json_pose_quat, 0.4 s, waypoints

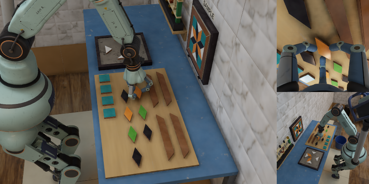R 423 -73 23, 10 0 -99, 50 -87 5, 35, tips 0 -25 132, 24 13 133, -21 12 132. Base. Camera 249 -1085 1003, 13 71 -69, 99 -17 1
{"arm": {"position": [0.423, -0.073, 0.023], "rotation": [0.014, 0.965, 0.258, 0.050], "gripper": 0.035, "thumb": [0.000, -0.025, 0.132], "index": [0.024, 0.013, 0.133], "middle": [-0.021, 0.012, 0.132]}, "base": [0.000, 0.000, 0.000]}

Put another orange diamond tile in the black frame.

{"arm": {"position": [0.414, -0.006, 0.049], "rotation": [0.023, 0.974, 0.218, 0.059], "gripper": 0.019, "thumb": [0.000, -0.024, 0.132], "index": [0.018, 0.010, 0.130], "middle": [-0.017, 0.013, 0.131]}}
